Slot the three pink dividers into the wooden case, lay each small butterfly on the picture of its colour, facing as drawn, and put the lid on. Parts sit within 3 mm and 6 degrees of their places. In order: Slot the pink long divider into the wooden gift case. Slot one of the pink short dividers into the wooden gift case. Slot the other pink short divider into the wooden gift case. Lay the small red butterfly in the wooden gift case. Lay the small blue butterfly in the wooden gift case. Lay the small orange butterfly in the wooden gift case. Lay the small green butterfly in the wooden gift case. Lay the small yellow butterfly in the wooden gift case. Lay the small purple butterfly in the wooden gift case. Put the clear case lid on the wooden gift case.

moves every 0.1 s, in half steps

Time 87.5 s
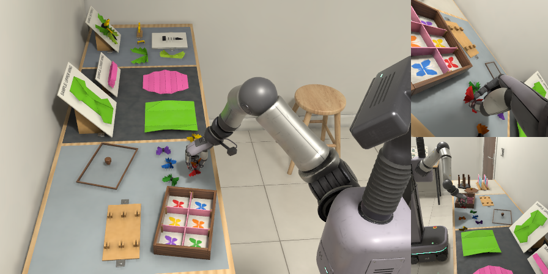C539 R498729499496600499401496487000t513531604i513550605m505536560r492534554e534633456

R491428471502506499500
R482420446501512497500
R470436420501518497500
R463460402500522496500
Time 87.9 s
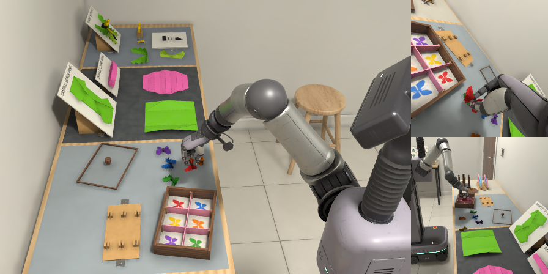C539 R495717490498600500400498494000t513531604i513550605m505536560r492534554e537627443

R460494397500524496500
R462524397500524496500
R470552416500520496500
R480570443
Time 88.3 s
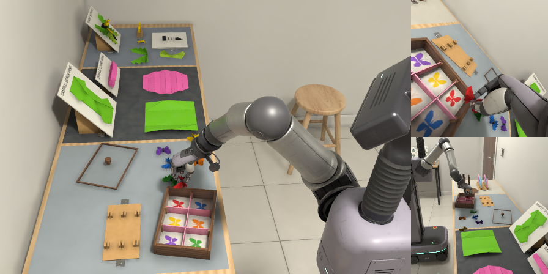C539 R488722474501600500400501507000t513531604i513550605m505536560r492534554e536627427

R490564469499506498500
R497542486
hold
hold
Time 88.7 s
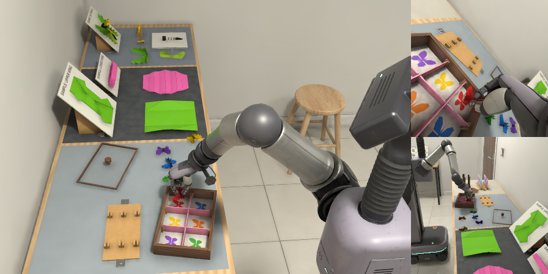C539 R487729471501600500400501509000t513531604i513550605m505536560r492534554e532631425

R502498499
hold
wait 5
R499520498501504502500
R496540497501506502500
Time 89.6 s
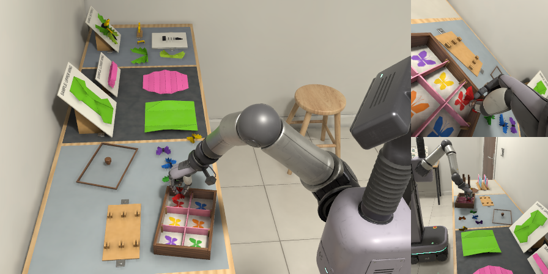C539 R487729471501600500400501509000t513531604i513550605m505536560r492534554e532632426

R498552496501506502500
R498548496
R501538497
R501528497
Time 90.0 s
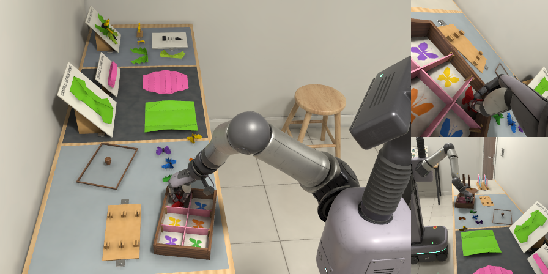C539 R487738471500600500401500512000t513531604i513550605m505536560r492534554e527637426

hold
hold
hold
hold
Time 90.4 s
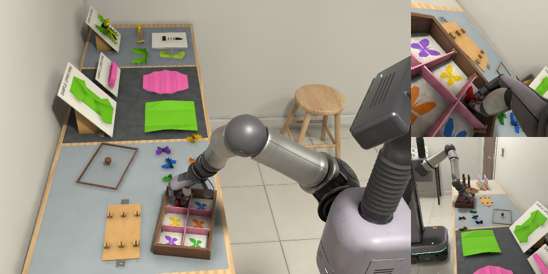C539 R487740471500600500401500512000t513531604i513550605m505536560r492534554e525639427

Rt500501500i500499500
Rt500499500i500499500
Rt500498500i500502500
Rt500497500i500503500
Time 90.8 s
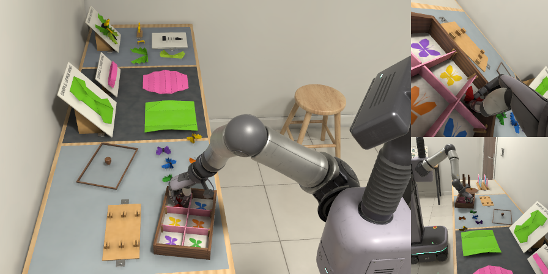C539 R487740471500600500401500512001t513530604i513550605m505536560r492534554e525639427

Rt500498500
Rt500498500i500501500m500500501r500500501
R502488499m500500502
R502470499t500499500
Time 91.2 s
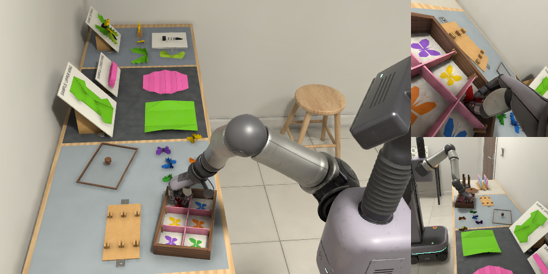C539 R487740471500600500401500512004t513527604i513552605m505536561r492534554e526639427

R502448499t500499500r500500501
R501430497
R501436497
R502458499
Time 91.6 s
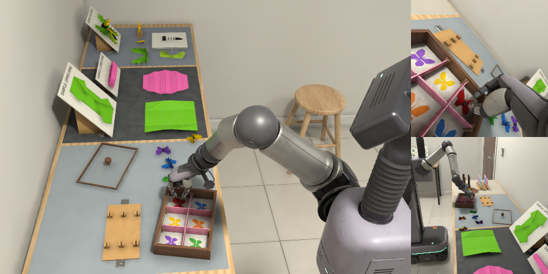C539 R487730471500600500401500512005t512526604i513552605m505536562r492534555e531632426

hold
Rm500500501
hold
hold
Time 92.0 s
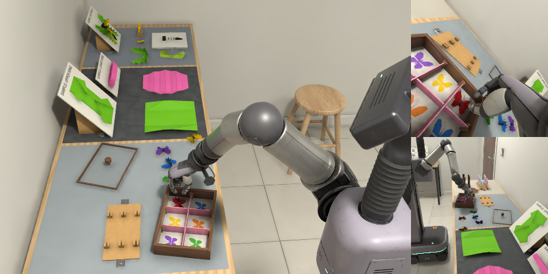C539 R487728471500600500401500512005t512526604i513552605m505536563r492534555e533630426

R497480520501502502500t500496500i499504500
R492466543503504505500
R485468577503506510500
R481482599505508513500e483514557
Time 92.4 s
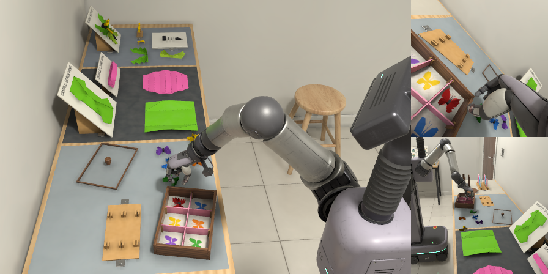C539 R485724480497600501401496514011t512523604i512556605m505536563r492534555e534629429

R478494614506510511500
R477498617507510508500
R475498618504510503500
R475498618499510498500
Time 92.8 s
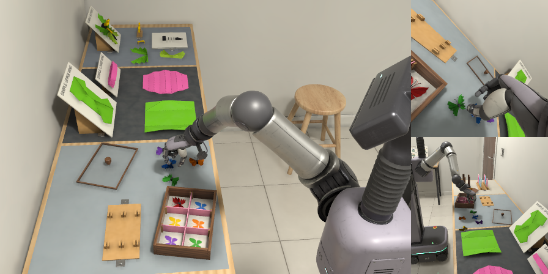C539 R481724500493600504402492520011t512523604i512556605m505536563r492534555e530634442

R475504618496510493500
R477516613493510492500
R482540585496506493500
R489556556498504496500
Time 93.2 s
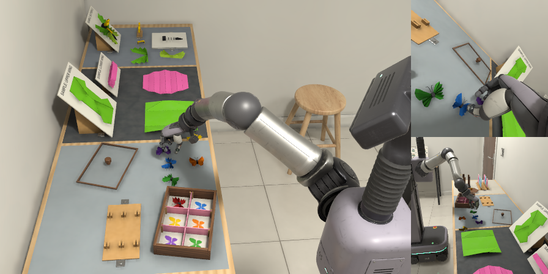C539 R477728518498600501403498524011t512523604i512556605m505536563r492534555e526643456

R494546526499502498500
R499524510
hold
hold
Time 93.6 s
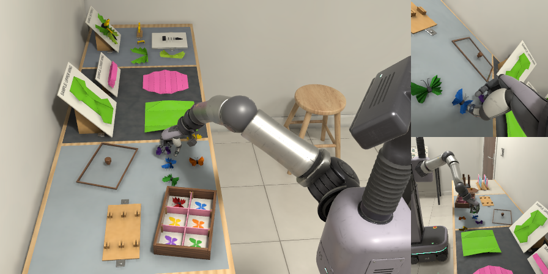C539 R476733520498600500403498525011t512523604i512556605m505536563r492534555e525648460

hold
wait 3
R499520494
R499540489
R500550491
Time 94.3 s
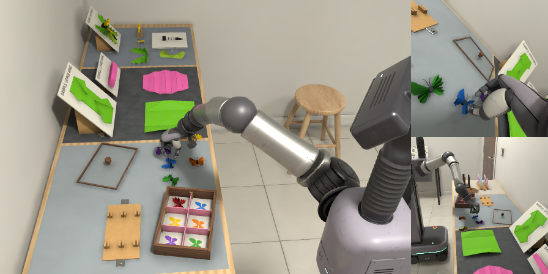C539 R476736519498600500403498525011t512523604i512556605m505536563r492534555e524650460

R499544494
R501528497
hold
hold
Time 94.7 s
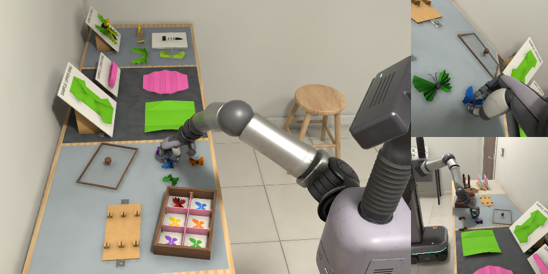C539 R476742519498600500403498525011t512523604i512556605m505536563r492534555e523653461

hold
Rt500504500i500495500
Rt500505500
Ri501494500
